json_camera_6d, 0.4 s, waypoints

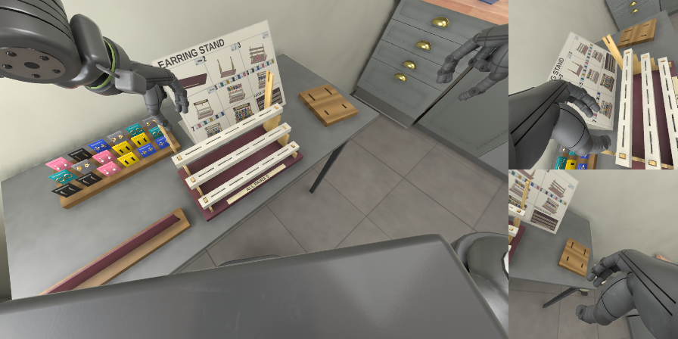R 352 -147 325, -1 51 86, -15 -85 50, 36, tips 13 15 104, 20 63 105, 5 63 105, -9 34 56, -18 32 50. L -151 -102 354, 5 55 84, -29 81 -51, 36, tips 13 -15 104, 20 -63 105, 5 -63 105, -8 -33 55, -18 -33 50. Base. Camera 1298, 0 -51 -86
{"right": {"position": [0.352, -0.147, 0.325], "rotation": [-0.989, 0.122, -0.079, -0.146, -0.851, 0.504], "gripper": 0.036, "thumb": [0.013, 0.015, 0.104], "index": [0.020, 0.063, 0.105], "middle": [0.005, 0.063, 0.105], "ring": [-0.009, 0.034, 0.056], "little": [-0.018, 0.032, 0.050]}, "left": {"position": [-0.151, -0.102, 0.354], "rotation": [0.957, 0.212, -0.199, -0.286, 0.811, -0.511], "gripper": 0.036, "thumb": [0.013, -0.015, 0.104], "index": [0.020, -0.063, 0.105], "middle": [0.005, -0.063, 0.105], "ring": [-0.008, -0.033, 0.055], "little": [-0.018, -0.033, 0.050]}, "base": [0.000, 0.000, 0.000]}

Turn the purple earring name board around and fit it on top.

{"right": {"position": [0.352, -0.147, 0.325], "rotation": [-0.989, 0.123, -0.078, -0.146, -0.850, 0.505], "gripper": 0.036, "thumb": [0.013, 0.014, 0.104], "index": [0.020, 0.064, 0.105], "middle": [0.005, 0.063, 0.105], "ring": [-0.008, 0.034, 0.055], "little": [-0.017, 0.032, 0.049]}, "left": {"position": [-0.223, -0.036, 0.330], "rotation": [0.715, 0.575, -0.398, -0.698, 0.624, -0.352], "gripper": 0.036, "thumb": [0.013, -0.015, 0.104], "index": [0.020, -0.064, 0.105], "middle": [0.006, -0.063, 0.105], "ring": [-0.008, -0.033, 0.055], "little": [-0.018, -0.033, 0.049]}, "base": [0.000, 0.000, 0.000]}
